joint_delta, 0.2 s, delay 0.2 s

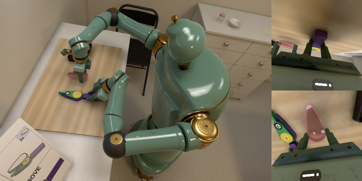R joints 113 43 -94 102 -119 110 37, 535 -205 42, 0 0 -100, -25 -97 0, 57. L joints 102 4 -93 111 80 -111 129, 506 -83 28, 65 -16 -74, 25 97 0, 27. Torso joints 195. Base. Camera 499 437 791, -24 -56 -79, -97 20 16

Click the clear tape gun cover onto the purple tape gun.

R515453507467508519505490 L500500500500500500500473 B500500500
